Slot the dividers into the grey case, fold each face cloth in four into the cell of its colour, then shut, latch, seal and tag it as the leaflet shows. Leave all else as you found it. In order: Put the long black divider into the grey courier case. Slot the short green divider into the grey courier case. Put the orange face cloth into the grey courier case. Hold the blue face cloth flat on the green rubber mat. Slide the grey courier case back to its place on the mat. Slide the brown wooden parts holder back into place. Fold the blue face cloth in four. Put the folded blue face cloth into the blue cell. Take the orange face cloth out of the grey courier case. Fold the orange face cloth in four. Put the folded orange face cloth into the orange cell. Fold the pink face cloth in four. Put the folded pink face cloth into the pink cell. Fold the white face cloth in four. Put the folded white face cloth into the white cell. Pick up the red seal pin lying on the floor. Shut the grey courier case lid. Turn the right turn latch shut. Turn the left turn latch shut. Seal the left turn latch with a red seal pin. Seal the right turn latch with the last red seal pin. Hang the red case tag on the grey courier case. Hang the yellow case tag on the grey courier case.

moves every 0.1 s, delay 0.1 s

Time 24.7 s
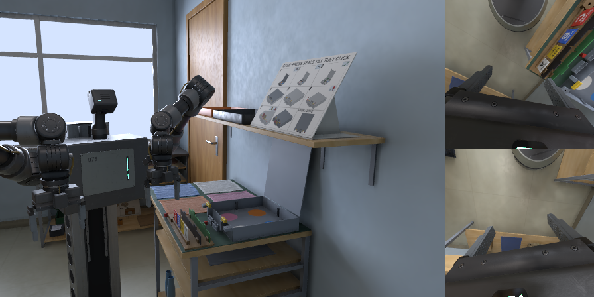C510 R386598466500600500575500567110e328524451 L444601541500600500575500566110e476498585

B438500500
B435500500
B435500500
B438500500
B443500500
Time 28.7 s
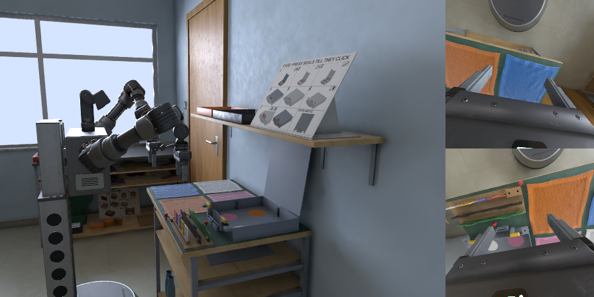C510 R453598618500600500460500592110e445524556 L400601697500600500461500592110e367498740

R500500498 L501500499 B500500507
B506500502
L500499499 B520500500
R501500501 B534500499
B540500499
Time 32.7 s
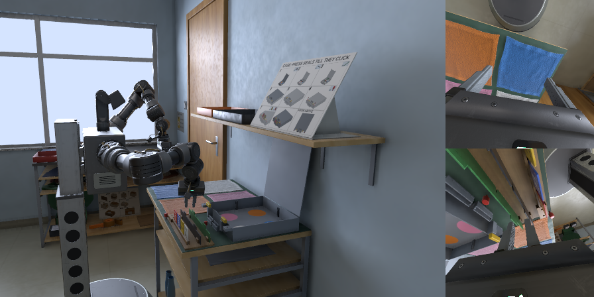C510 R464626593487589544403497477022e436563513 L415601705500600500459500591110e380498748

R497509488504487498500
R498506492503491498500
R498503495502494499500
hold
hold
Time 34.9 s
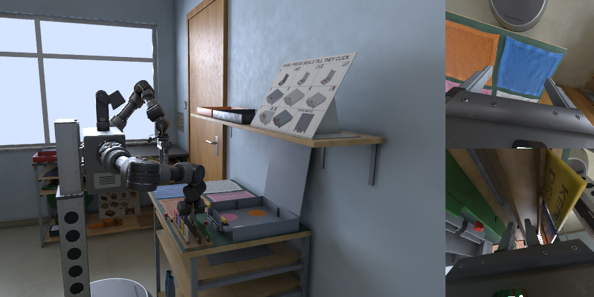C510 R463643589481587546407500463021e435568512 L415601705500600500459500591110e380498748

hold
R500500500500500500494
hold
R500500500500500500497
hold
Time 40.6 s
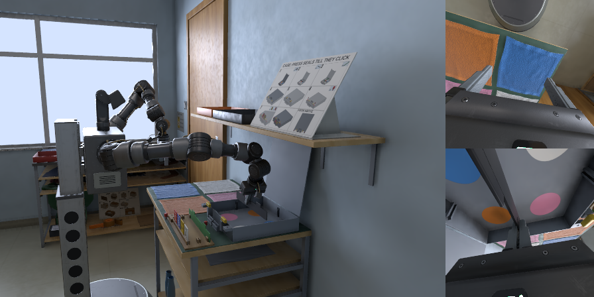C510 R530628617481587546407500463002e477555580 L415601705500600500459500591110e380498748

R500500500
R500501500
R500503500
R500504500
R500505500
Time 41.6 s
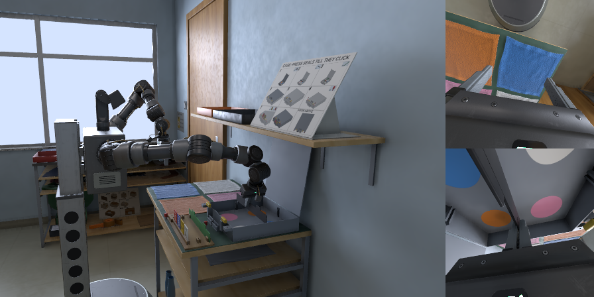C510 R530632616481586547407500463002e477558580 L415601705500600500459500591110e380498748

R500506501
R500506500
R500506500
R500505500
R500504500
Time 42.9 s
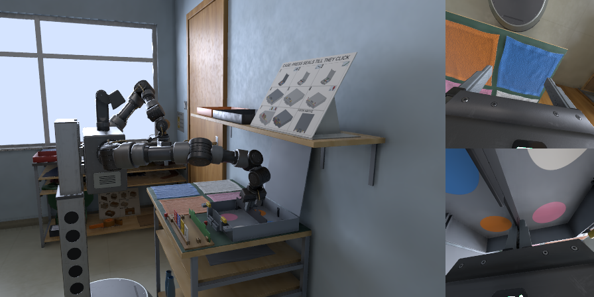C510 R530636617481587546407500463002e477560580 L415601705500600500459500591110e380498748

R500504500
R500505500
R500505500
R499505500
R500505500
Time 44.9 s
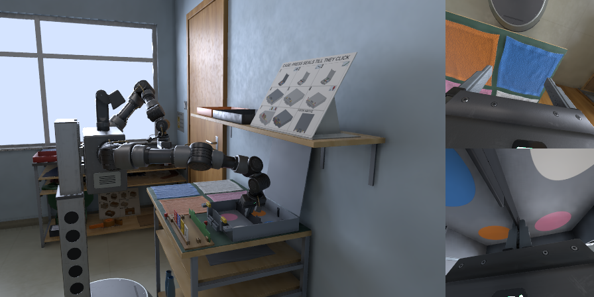C510 R530644616481587546407500463002e478565581 L415601705500600500459500591110e380498748

hold
R500501500500500500520
hold
hold
hold
hold
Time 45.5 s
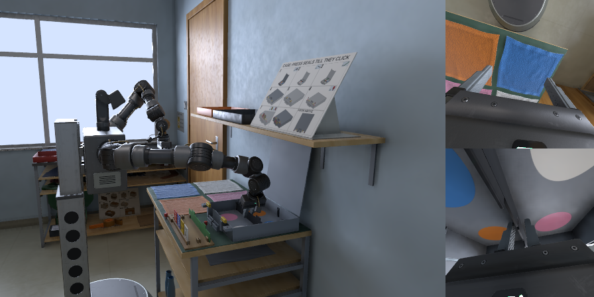C510 R531644616481587546407500463022e478566581 L415601705500600500459500591110e380498748

hold
hold
hold
hold
R499496500
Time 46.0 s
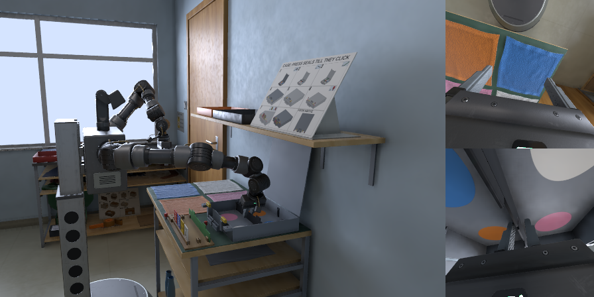C510 R531644616481587546407500463022e478566581 L415601705500600500459500591110e380498748

R499492500
R500484500
R500477500
R497472499
R493472497
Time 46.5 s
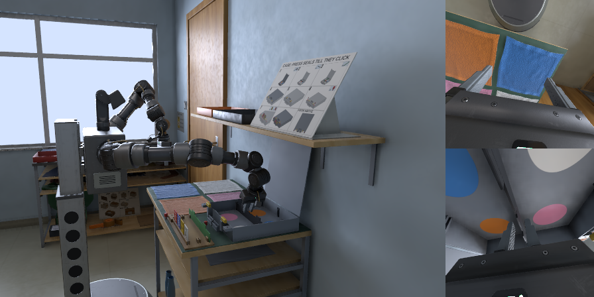C510 R530635616482587546407500463022e477559579 L415601705500600500459500591110e380498748

R484479492500500501500
R475487489
R469492486
R468492484
R469492482
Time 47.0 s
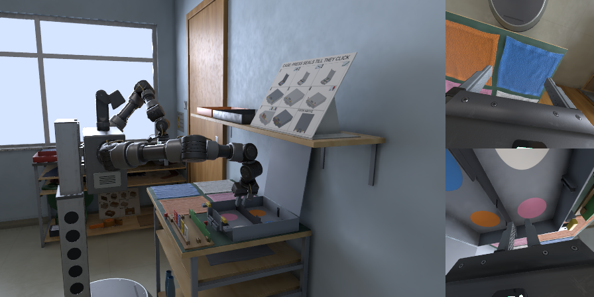C510 R518628610481587546407500463022e471554558 L415601705500600500459500591110e380498748

R471492481
R473492479
R474492476
R475492476
R474493475e478498469
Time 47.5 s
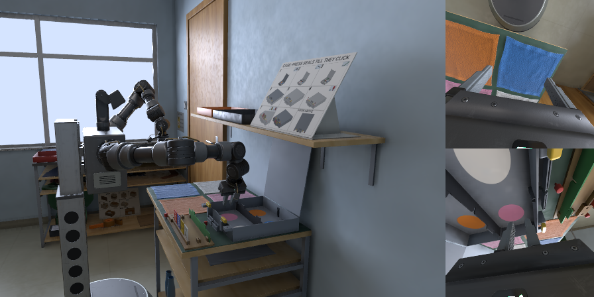C510 R505624600481587546407500463022e463554542 L415601705500600500459500591110e380498748

R473495476
R472497478
R472499478
R472500478
R473501478
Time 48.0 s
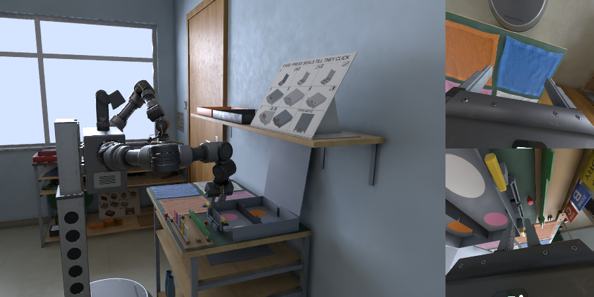C510 R490622587481587546407500463022e449557523 L415601705500600500459500591110e380498748

R473504480
R475512484
R479520488
R486528493
R493532497
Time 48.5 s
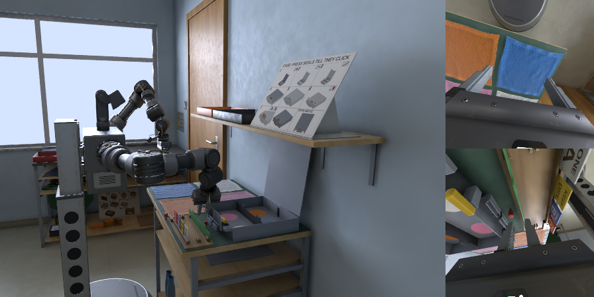C510 R479628579481586546407500463022e440562515 L415601705500600500459500591110e380498748

R497530499
R499526500
R500518500
R500511500
R500505500
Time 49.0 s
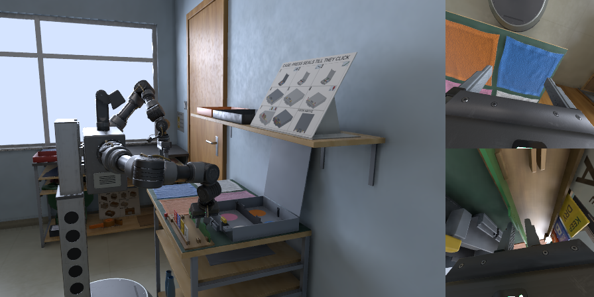C510 R478641579481586546407499463022e439566515 L415601705500600500459500591110e380498748

hold
hold
hold
R500499500500500500493
hold
R500500500500500500493
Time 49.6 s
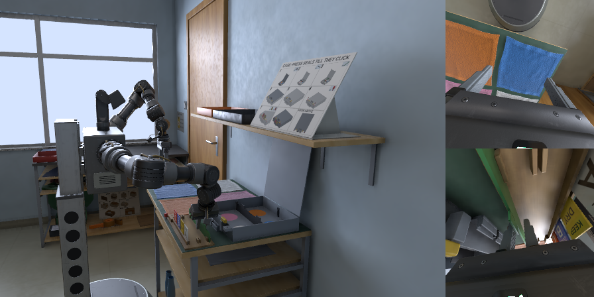C510 R478642579481586546407499463015e439566515 L415601705500600500459500591110e380498748

hold
R500500500500500500496
hold
R500500500500500500497
hold
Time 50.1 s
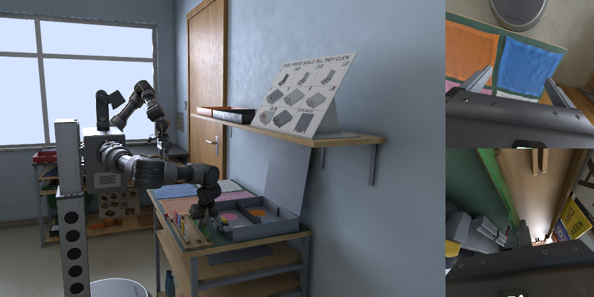C510 R478642579481586547407499463003e439566515 L415601705500600500459500591110e380498748

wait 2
R500496500
R500492500500500500504
R500484500
R499478500
R499472501
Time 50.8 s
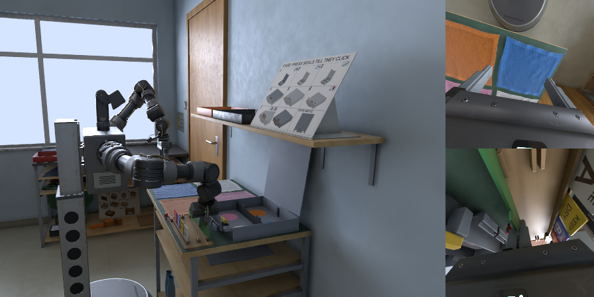C510 R478638578481586547407500463002e439565514 L415601705500600500459500591110e380498748

R500468501
R501467501500500500500
R502470502500502500500e500490502
R507480506500507500500
R513489509500511500500
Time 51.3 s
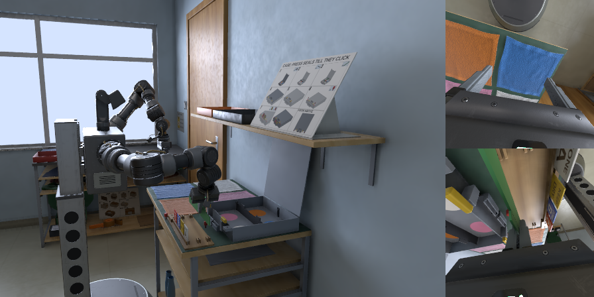C510 R479622579482587547406500465002e438562514 L415601705500600500459500591110e380498748

R517496510500514500500
R519498511500516500500
R518500511501517500500
R518500511501517500500
R519499511500517500500
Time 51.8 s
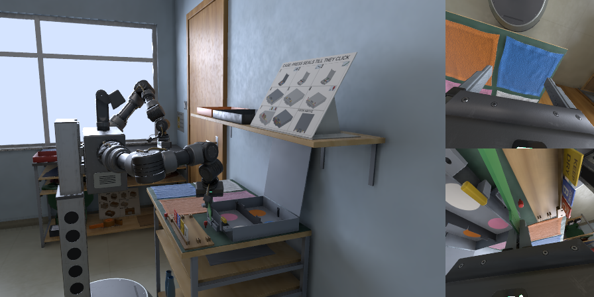C510 R487621585495586550400499491002e440561515 L415601705500600500459500591110e380498748

R519499511500517500500
R519500511500516499500
R519500511500516499500
R518499511500517500500
R518499511500517500500
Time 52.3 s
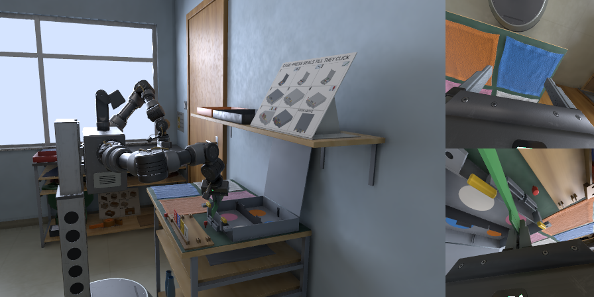C510 R496621590509587549402500518002e442561517 L415601705500600500459500591110e380498748

R518500510500516500500
R517500510501516499500e506494506
R516500509500517499500
R515499509500516499500
R515501509500516500500
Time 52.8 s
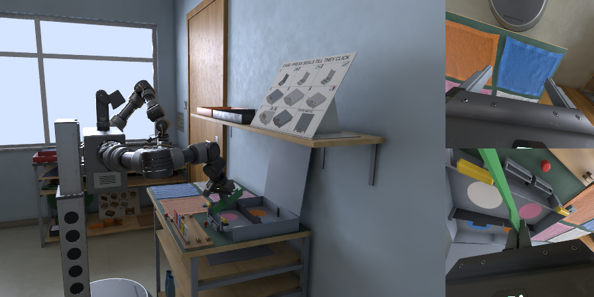C510 R506621596525586544413500550002e447558521 L415601705500600500459500591110e380498748

R515501509500516500500
R515500508500517500500
R514500509500517500500
R514500509500516500500
R514500509500516499500
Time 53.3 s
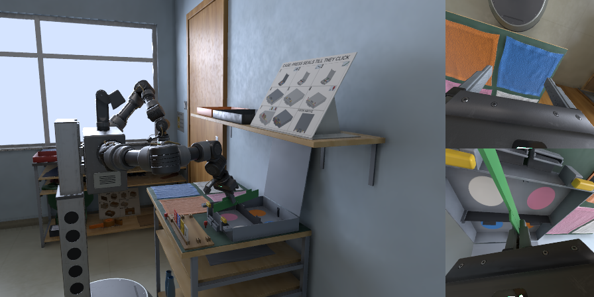C510 R513621600535587536430500571002e452556527 L415601705500600500459500591110e380498748

R514500508500516499500
R514501508500516500500
R515502508500516500500
R514503508500515500500
R512508506500510500500
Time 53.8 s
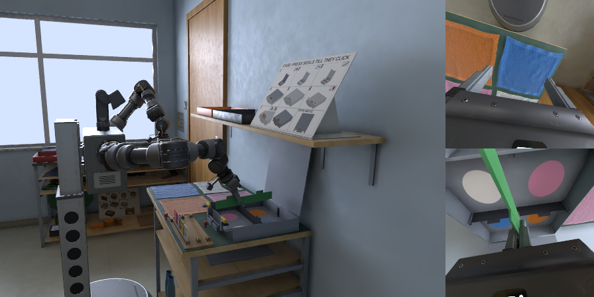C510 R521622604544586524453500588002e459554536 L415601705500600500459500591110e380498748

R510512505500506500500e508500512
R507512503
R504508502
hold
R500501500
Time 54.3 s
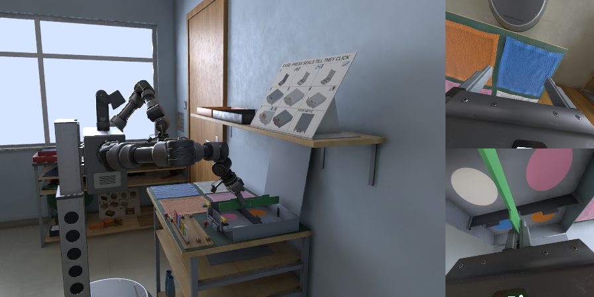C510 R526627607546586519463500593002e463554542 L415601705500600500459500591110e380498748

hold
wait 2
R499501500
R499502500
R500504500
R500505500
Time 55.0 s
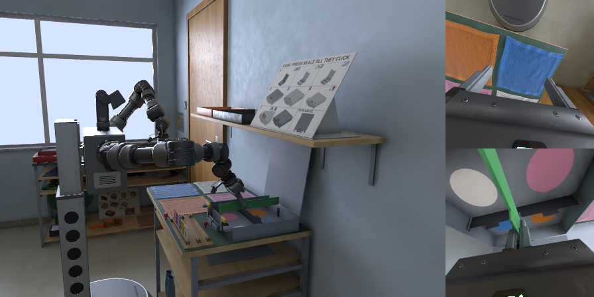C510 R526628607546587519463500593002e463555542 L415601705500600500459500591110e380498748

R500505500
R500505500
R500505499
R500506499
R500506500
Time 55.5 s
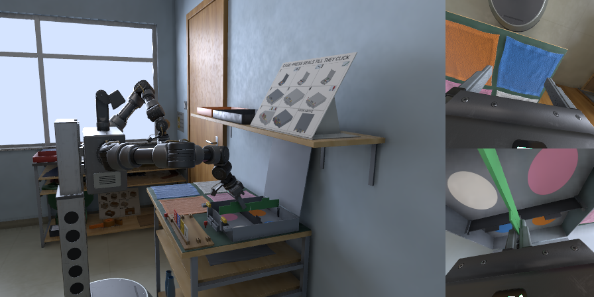C510 R526631606547586519463500593002e463556542 L415601705500600500459500591110e380498748

R500506500
R499505500
R499505500
R500505500
R500506500
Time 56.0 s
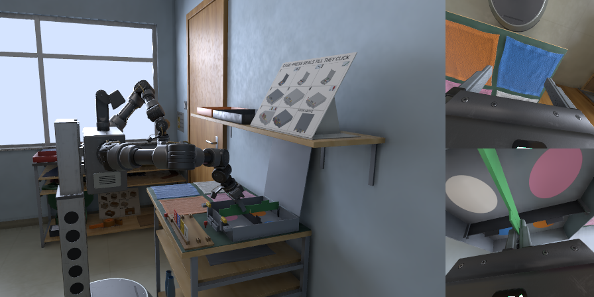C510 R526634606546586519463500593002e464558542 L415601705500600500459500591110e380498748

R500506500
R499505500
R500505500
R500505500
R500505500
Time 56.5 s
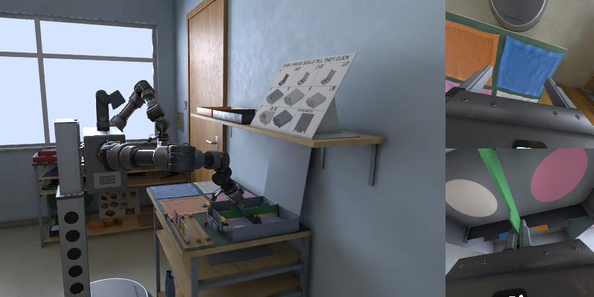C510 R526637606547586519463500593002e464559542 L415601705500600500459500591110e380498748

R499506500
R499506500
R500506500
R500505500
R500505500
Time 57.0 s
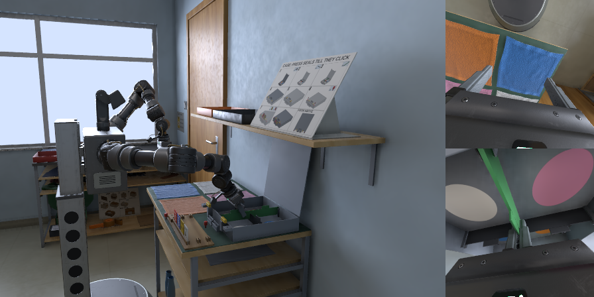C510 R526640606546587519463500593002e464561542 L415601705500600500459500591110e380498748

R500505500
R500506500
R500506500
R500505500
R499504500e501497502
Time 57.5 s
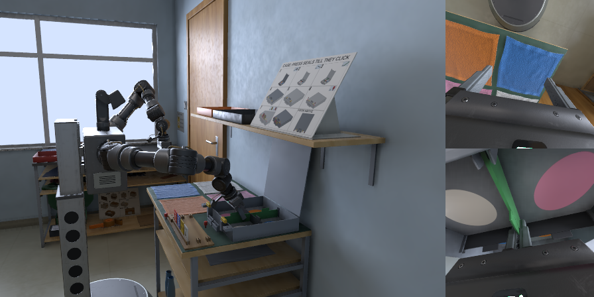C510 R526643606546586519463500593003e465563542 L415601705500600500459500591110e380498748

R499505500e502500502
R500500500
hold
hold
hold
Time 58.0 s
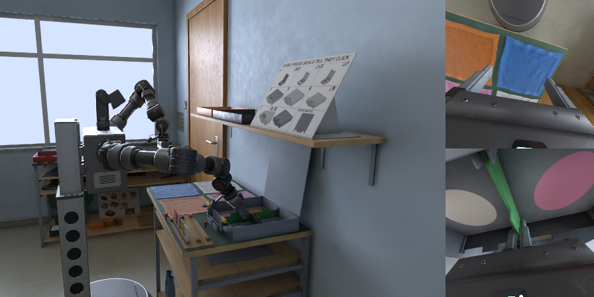C510 R526643606546586519463500593002e465562542 L415601705500600500459500591110e380498748

hold
hold
R500500500500500500520
R499500500
hold
hold
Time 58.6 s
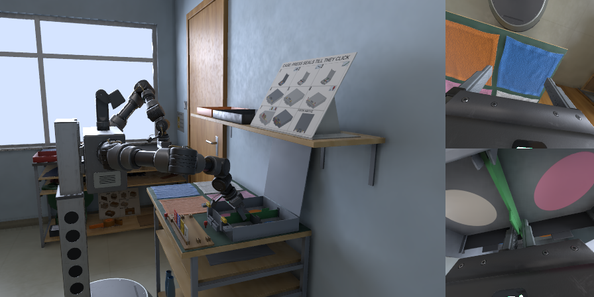C510 R526643606546586519463500593022e465562542 L415601705500600500459500591110e380498748

hold
hold
R499496500499500500523 L501501499500498500460
R498491500 L502501498500496500460
R497482499 L504502497500493500460
R495475498 L506503495500490500460
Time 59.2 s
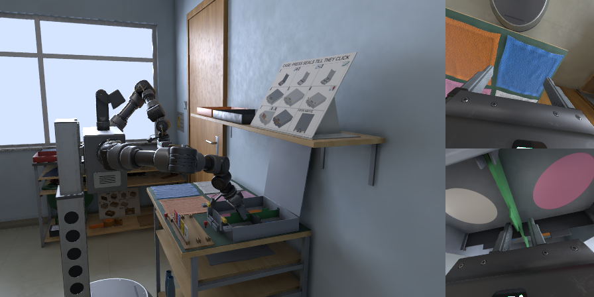C510 R525639606546587518463501593045e464561542 L416601704500600500454500589091e381498747

R494468498500499500500 L507505493500488500460
R492466499499498500500 L508505492500486500468
R488472503497494501500 L510506492500485500500
R484481507495490502500 L510506492500486500500
R482488510493487502500 L510507492500486499500
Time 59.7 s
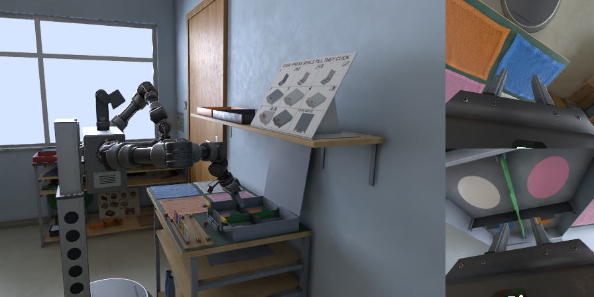C510 R520625607544588519455503589045e462554540 L421604700499600500434500575045e387501744

R481492511492485503500 L511506492500487499500
R480493511492484503500e503487510 L510506492500487500500
R480493512492484503500 L510506492500487500500
R480493512492484503500 L510506492500487500500
R480493512492484503500 L510506492500487500500e509505490
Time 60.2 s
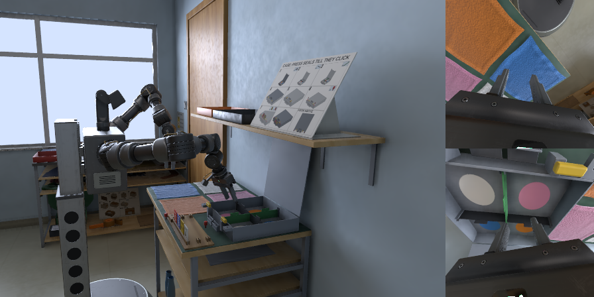C510 R510621612536592517434512574045e463549544 L426607697500600500419500559045e392504741

R480494511492484503500 L510507492500487500500e509505490
R480493511491484503500e503482515 L510506492500487499500
R480493511491484502500e502477517 L510506492500487499500
R479493512492484503500e502479518 L510507492500487500500
R478496513493483503500e501481517 L510507492500486500500
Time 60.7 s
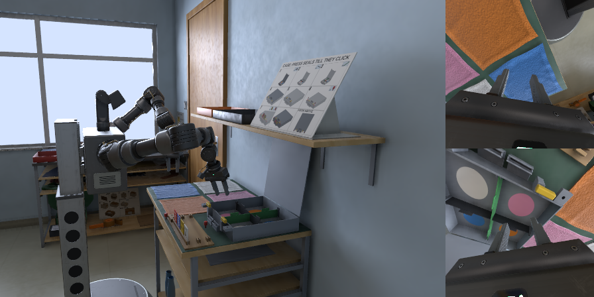C510 R499618618527596512414518547045e465539553 L431611692500600500407500536045e398508735

R477499513493483504500e501482518 L510508491500486500500
R475502515494483504500e502486518 L509509491500486499500
R473504517495483504500e504492518 L509509492500485499500
R472506517496483505500e505495518 L509509493500485500500
R471507517496483505500 L509510492500485500500
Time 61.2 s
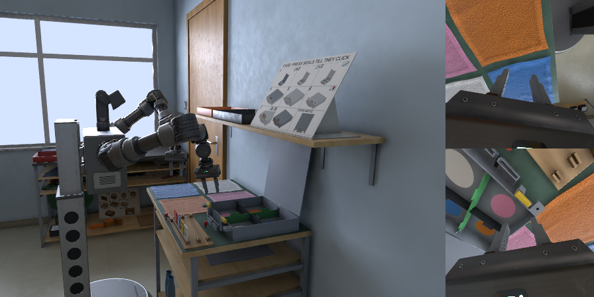C510 R485619626517598509402515516045e466533562 L436615688500600500400500510045e403513731

R472507517496483505500 L510510492500485500500
R471507517496483505500 L509510491499485500500
R472506517496483505500 L509510492499485499500
R472506516495484505500 L509510493500485499500
R472506517495483504500 L510510492500485500500
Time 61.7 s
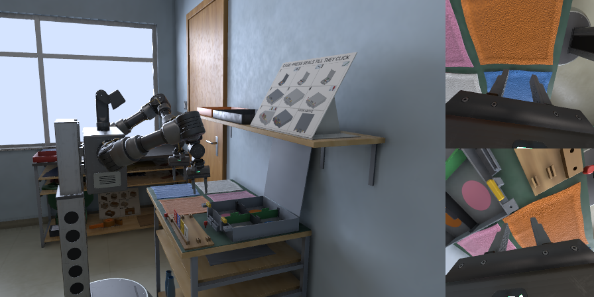C510 R472622634507600505401508488045e469532571 L441620684500600500401500485045e408518728

R473507516496484504500 L509511492500485500500
R478513513497487504500 L507516494500488500500
R483521509498490503500e506510520 L505524495500492500500
R492530505499494502500e508518515 L504532498500496500500
R498536501e510528510 L501536499
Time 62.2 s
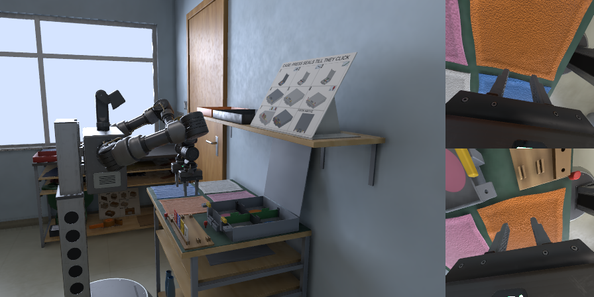C510 R460629640501600500406501465045e471534585 L445629681500600500406500465045e413525725

R500536500e510531506 L500535500
R500531499 L500530500500500499500
R500521500 L500521500
R500512500 L499513500
R499506500
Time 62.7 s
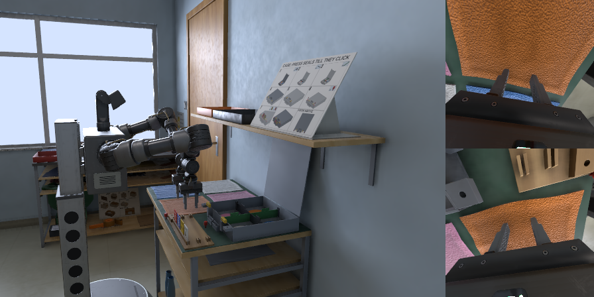C510 R460645640500600500407500464045e476546589 L445644681500600500407500464045e418537724

hold
L500500500
R500499500
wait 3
R500501500 L500501500
R500502500 L500502500
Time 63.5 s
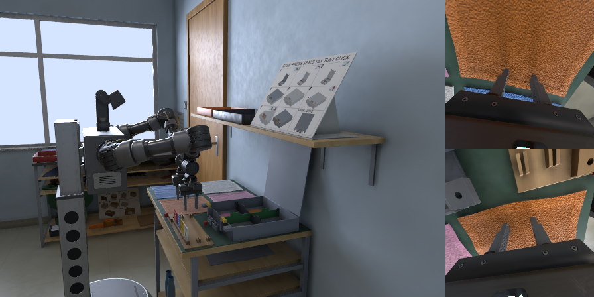C510 R460646640500600500407500464045e476548589 L445645681500600500407500464045e419538724

R500503500 L499503500
L499503500
R500502500 L500502500
R500503500 L500502500
R500503500 L500502500
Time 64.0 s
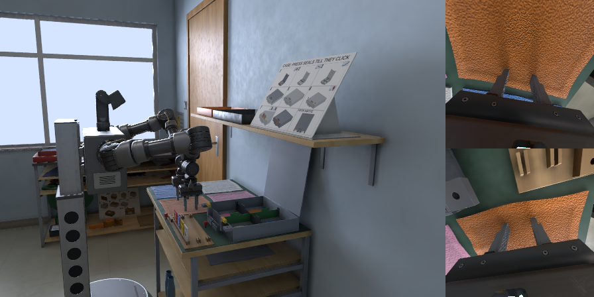C510 R460647640500600500407500464045e476548589 L445647681500600500407500464045e419539723

R500502500 L500503500
R500502500 L500503500
R500502500
R500502500 L500502500
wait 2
R500502500500500500497 L500502500500500500497
hold
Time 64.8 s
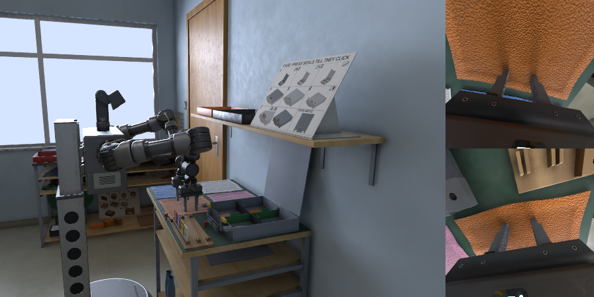C510 R460648640500600500407500464045e476549589 L445648681500600500407500464045e419540723

hold
R500502500500500500496
L500502500500500501497
R500502500500500500497
L501503500500500500497
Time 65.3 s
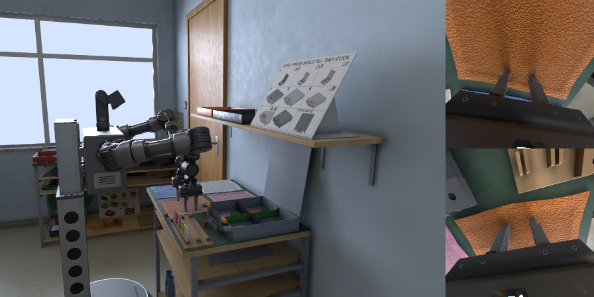C510 R460648640500600500407500464039e476549589 L445648681500600500407500464039e419540723

R501503500500500500497
L500502500500500500497
R501502500500500500497
L501503500500500500497
R501502500500501500497
